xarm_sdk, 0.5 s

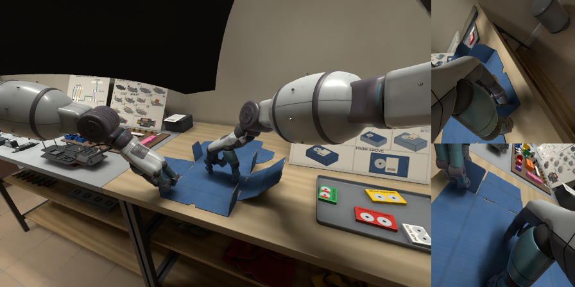R 664 -31 873, 0 0 -100, 22 98 0, 54, tips 21 6 154, 21 108 155, 8 54 91. L 529 122 886, 38 0 -92, 1 100 1, 23, tips 22 -36 153, 30 -78 154, 6 -80 154. Base. Camera 116 -264 1279, 82 38 -43, 40 -92 -4
right.set_servo_cartesian([664.1, -30.7, 872.6, 179.7, 0.0, 167.2])
right.set_gripper_position(388)
right.move_thumb(21.0, 6.2, 153.6)
right.move_index(21.5, 107.6, 154.9)
right.move_middle(8.3, 54.3, 90.8)
left.set_servo_cartesian([529.2, 121.9, 886.2, 179.7, 22.4, 179.5])
left.set_gripper_position(164)
left.move_thumb(21.7, -35.8, 153.0)
left.move_index(29.7, -78.4, 154.4)
left.move_middle(6.0, -79.8, 154.3)
base.move(0.0, 0.0, 0.0)

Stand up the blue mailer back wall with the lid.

right.set_servo_cartesian([663.4, -32.9, 855.6, 179.4, -0.2, 167.1])
right.set_gripper_position(406)
right.move_thumb(21.6, 5.0, 153.7)
right.move_index(21.0, 110.8, 154.8)
right.move_middle(8.3, 54.4, 90.2)
left.set_servo_cartesian([531.3, 121.5, 884.5, 179.7, 22.2, 179.5])
left.set_gripper_position(91)
left.move_thumb(21.8, -39.7, 152.9)
left.move_index(29.7, -72.8, 154.2)
left.move_middle(6.0, -73.2, 154.4)
base.move(0.1, 0.0, 0.0)
